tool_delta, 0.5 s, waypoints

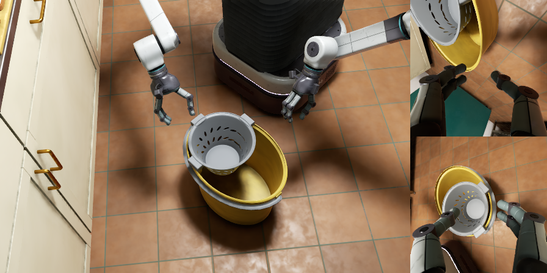R -143 1197 830, 34 81 -47, -93 35 -8, 68, tips 0 -43 146, 12 41 146, -12 42 147. L 237 1231 838, -27 85 -46, 82 45 36, 44, tips 0 31 145, 12 -30 147, -12 -30 147. Camera 1645, -4 85 53, 100 5 0

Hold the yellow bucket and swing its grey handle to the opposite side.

done
